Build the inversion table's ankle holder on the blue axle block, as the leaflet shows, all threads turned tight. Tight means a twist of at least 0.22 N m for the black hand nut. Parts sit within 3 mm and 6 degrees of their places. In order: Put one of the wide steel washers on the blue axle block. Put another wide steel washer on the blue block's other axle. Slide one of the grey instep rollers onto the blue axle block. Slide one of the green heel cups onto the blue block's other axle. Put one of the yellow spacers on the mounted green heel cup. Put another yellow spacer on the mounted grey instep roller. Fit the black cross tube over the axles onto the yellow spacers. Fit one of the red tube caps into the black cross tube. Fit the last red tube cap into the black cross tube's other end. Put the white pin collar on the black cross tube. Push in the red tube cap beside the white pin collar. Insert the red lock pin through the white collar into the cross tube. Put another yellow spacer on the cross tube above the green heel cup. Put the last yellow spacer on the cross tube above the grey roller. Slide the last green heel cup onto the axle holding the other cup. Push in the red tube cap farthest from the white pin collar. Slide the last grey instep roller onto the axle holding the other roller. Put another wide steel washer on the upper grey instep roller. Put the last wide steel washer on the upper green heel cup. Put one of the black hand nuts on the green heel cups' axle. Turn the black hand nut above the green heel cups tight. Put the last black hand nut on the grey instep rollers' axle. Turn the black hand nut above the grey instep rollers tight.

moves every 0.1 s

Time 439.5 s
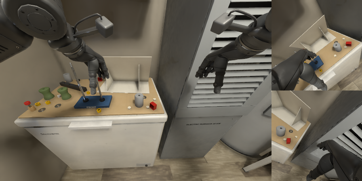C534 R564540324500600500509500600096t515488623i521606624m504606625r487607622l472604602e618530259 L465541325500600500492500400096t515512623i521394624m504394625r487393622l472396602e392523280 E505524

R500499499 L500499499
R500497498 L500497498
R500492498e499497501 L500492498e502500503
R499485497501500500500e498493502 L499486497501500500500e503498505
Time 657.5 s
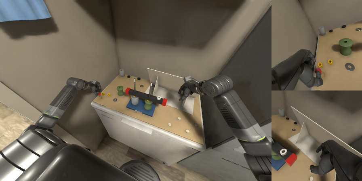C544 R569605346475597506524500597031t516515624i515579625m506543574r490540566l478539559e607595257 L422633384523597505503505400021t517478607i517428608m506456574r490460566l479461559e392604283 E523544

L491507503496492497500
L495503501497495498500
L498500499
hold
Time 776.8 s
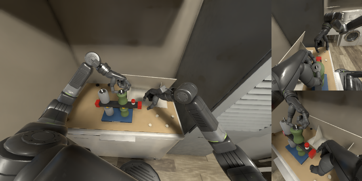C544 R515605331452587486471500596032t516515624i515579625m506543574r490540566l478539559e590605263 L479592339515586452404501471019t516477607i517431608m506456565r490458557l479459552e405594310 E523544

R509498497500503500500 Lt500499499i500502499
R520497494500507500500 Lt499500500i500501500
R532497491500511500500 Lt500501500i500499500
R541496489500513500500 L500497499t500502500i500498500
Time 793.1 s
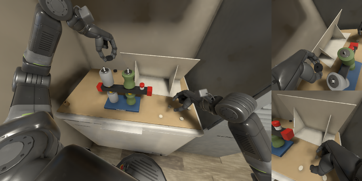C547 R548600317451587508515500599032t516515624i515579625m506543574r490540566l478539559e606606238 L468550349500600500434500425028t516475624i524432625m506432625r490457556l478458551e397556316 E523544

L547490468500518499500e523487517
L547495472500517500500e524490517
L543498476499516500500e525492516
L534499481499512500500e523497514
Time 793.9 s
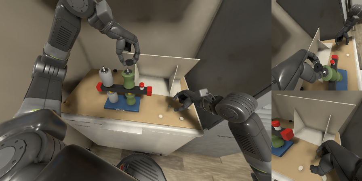C547 R548600317451587508515500599032t516515624i515579625m506543574r490540566l478539559e606606238 L491548336500600500415500447028t516475624i524432625m506432625r490457556l478458551e412552326 E523544

hold
hold
L499499497
L497500496
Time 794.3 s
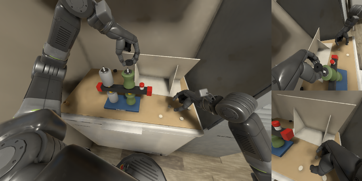C547 R548600317451587508515500599032t516515624i515579625m506543574r490540566l478539559e606606238 L490548336500600500415500447028t516475624i524432625m506432625r490457556l478458551e411552326 E523544

L496501495
L497501495
L497501494
L497501495
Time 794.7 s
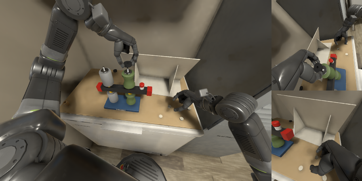C547 R548600317451587508515500599032t516515624i515579625m506543574r490540566l478539559e606606238 L489549334500600500415500447028t516475624i524432625m506432625r490457556l478458551e410552325 E523544

L498502497
L500504498
L501505498
L500505499
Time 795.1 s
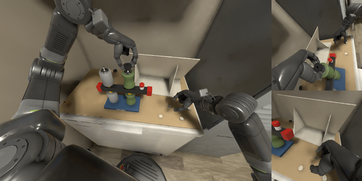C547 R548600317451587508515500599032t516515624i515579625m506543574r490540566l478539559e606606238 L489551334500600500415500447028t516475624i524432625m506432625r490457556l478458551e408553324 E523544

L500504499
L500504499
L501505499
L500505499
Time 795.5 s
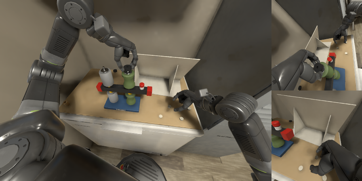C547 R548600317451587508515500599032t516515624i515579625m506543574r490540566l478539559e606606238 L489553334501600500415500447028t516475624i524432625m506432625r490457556l478458551e407554323 E523544

L500504499
L500502499
L500499499
hold
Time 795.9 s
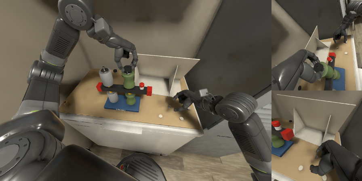C547 R548600317451587508515500599032t516515624i515579625m506543574r490540566l478539559e606606238 L488554334501600500415500447028t516475624i524432625m506432625r490457556l478458551e407555323 E523544

hold
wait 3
L500499499500502500500
L500498499500505500500
L500498499500510500500i498509498m500507498
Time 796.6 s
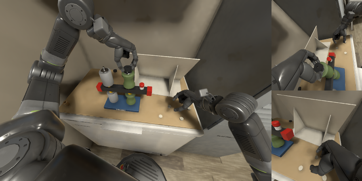C547 R548600317451587508515500599032t516515624i515579625m506543574r490540566l478539559e606606238 L488554334500600499414500450028t516475624i524432625m506432625r490457556l478458551e407555323 E523544

L500497499500516500500
L500497499500528500500
L500498499500539500500
L500498499500544500500
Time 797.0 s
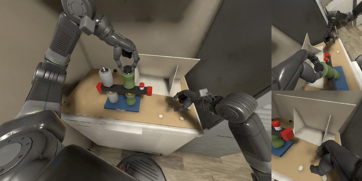C547 R548600317451587508515500599032t516515624i515579625m506543574r490540566l478539559e606606238 L488554334500600499401500485028t517475624i524431626m506431625r490457556l478458551e409558324 E523544

L500498500500546500500
L500498500501546500500e518494509
L500498499501545500500e513481507
L500498499500539500500t498484495m500508497e512478506
